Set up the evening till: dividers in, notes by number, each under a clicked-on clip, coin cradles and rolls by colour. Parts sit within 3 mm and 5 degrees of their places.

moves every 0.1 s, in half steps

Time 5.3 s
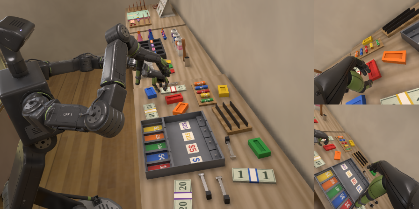C532 R480616485500600500587500549096t515488623i521606624m504606625r487607622l472604602e449608407 L484687586508600503405509470020t515470624i524436625m506436625r490460566l479461560e382641599

L498500501
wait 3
L496498501
L494496502
hold
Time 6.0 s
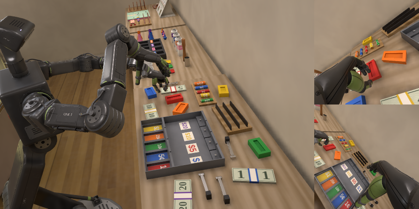C532 R480617485500600500587500549096t515488623i521606624m504606625r487607622l472604602e449608407 L484688587509600504405509470020t515470624i524436625m506436625r490460566l479461560e382641599

hold
hold
B501499500
B505494498
B511486496
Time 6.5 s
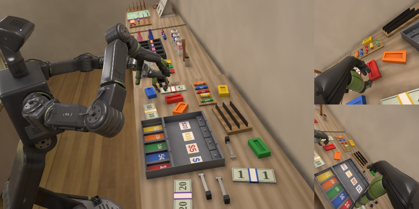C532 R481616485500600500587500549096t515488623i521606624m504606625r487607622l472604602e450608407 L484687586509600503405509470020t515470624i524436625m506436625r490460566l479461560e383641598

B518477494
L506500494 B524468492
B529460489
B534455488
